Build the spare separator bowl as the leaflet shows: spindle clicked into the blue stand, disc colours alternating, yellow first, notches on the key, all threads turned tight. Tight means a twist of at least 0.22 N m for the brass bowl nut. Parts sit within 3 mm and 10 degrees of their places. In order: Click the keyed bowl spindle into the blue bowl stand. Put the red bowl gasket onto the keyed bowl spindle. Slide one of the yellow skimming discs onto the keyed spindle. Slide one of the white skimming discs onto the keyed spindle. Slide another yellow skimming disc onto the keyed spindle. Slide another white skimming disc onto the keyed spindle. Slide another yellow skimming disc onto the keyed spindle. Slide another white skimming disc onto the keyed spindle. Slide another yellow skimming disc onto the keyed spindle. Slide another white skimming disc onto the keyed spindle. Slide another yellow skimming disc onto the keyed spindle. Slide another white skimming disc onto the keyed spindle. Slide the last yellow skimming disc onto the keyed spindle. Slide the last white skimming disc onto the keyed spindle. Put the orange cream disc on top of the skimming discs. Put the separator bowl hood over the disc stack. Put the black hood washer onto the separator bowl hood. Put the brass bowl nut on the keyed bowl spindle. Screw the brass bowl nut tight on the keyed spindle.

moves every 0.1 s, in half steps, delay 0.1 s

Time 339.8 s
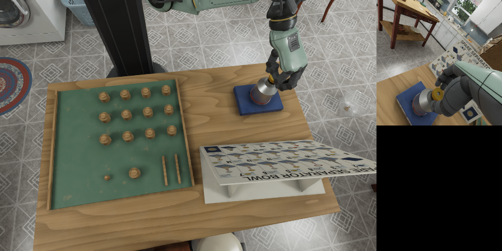C569 R578634345499600499557500418042t519526649i531586650m508587650r487549579e485608401

R500500500502426500500
R500500498502426500500
R500500498502426498500
R500500498504428499500
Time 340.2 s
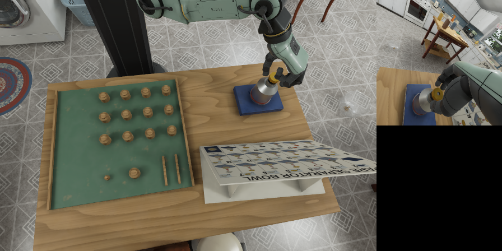C569 R578634345499600499592500461042t519526649i531586650m508587650r487549579e481609394

R498502498504426501500
R500500498502424500500
R500500498502426500500
R500498500504430501500
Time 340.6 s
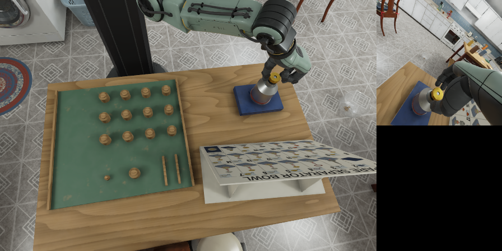C569 R578634344500600499599500510042t519526649i531586650m508587650r487549579e484602385

R500498500504432501500
R500498500502440500500
R498498500502454500500
R498498500502464500500
